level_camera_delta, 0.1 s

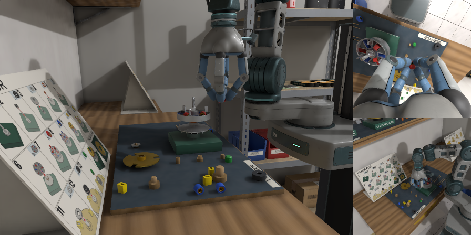R 112 99 651, 0 100 0, -28 0 -96, 16, tips 0 -16 158, 17 0 157, 0 19 158, -18 0 158. Base. Camera 1154, -1 24 97, 100 2 0

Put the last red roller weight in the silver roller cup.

R477490555501526499485t500505497i496500498m500493497r507500497 B500500500
